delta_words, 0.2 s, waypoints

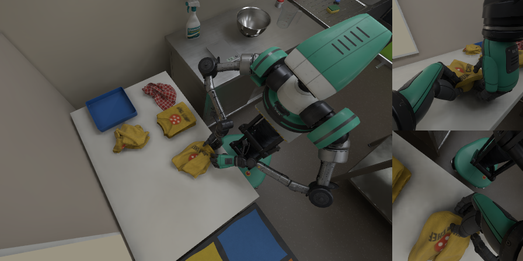R 117 1059 417, -65 65 -39, 56 76 33, 35, tips 15 22 124, 21 71 125, 4 71 125, -12 71 121, -28 73 109. L 151 1054 348, -48 77 42, 87 40 27, 1, tips 14 -36 125, 22 -52 126, 1 -51 127, -12 -47 122, -28 -49 109. Base. Camera 1916, 5 90 43, 100 -5 0

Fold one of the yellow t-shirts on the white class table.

R up 2 close 1t500500500i500500500m500500500r500500500l500500500 L close 1t505464482i497520491m504513493l500500500
